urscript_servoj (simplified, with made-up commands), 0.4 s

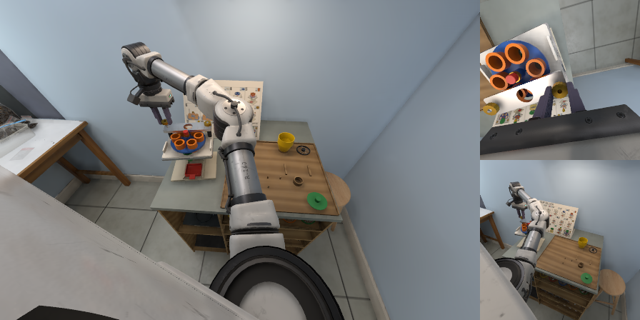R joints -26 103 -84 56 -83 102 -117, 614 531 1029, 1 0 -100, -35 94 -1, 27. Torso joints 609. Base. Camera 242 33 1399, 61 28 -74, 41 -91 0
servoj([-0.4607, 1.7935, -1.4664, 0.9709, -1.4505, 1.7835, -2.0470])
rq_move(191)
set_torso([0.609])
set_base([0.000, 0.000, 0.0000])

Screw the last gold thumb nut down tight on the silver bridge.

servoj([-0.4502, 1.7796, -1.4712, 0.9919, -1.4553, 1.7696, -2.0390])
rq_move(210)
set_base([0.000, 0.000, -0.0001])
